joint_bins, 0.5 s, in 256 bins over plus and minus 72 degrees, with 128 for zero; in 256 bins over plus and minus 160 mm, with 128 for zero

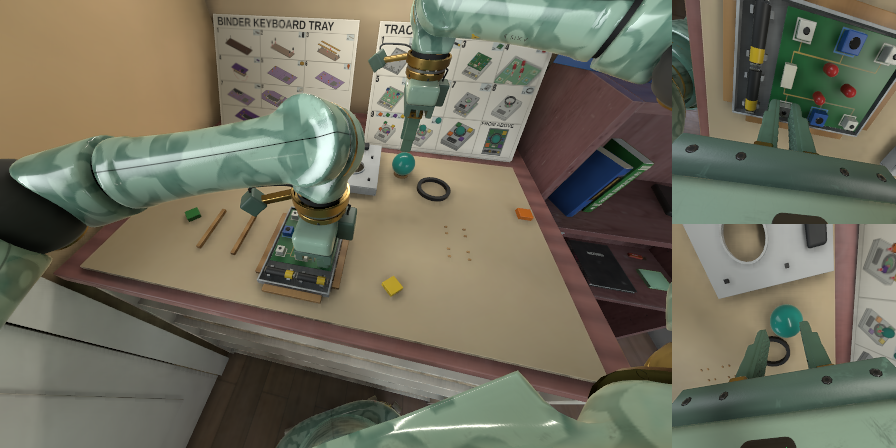R joints 129 44 -108 84 142 -110 9, 593 -287 103, 0 0 -100, 89 -45 0, 38. L joints 104 3 -83 104 131 -120 25, 403 -57 34, 0 0 -100, 89 -46 0, 12. Torso joints 188. Base. Head -16 51. Camera 209 -21 363, 60 -17 -78, -27 -96 0

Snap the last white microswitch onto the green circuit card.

128 128 128 128 128 128 128 89 129 128 128 128 129 128 128 0 128 128 128 128 128 128
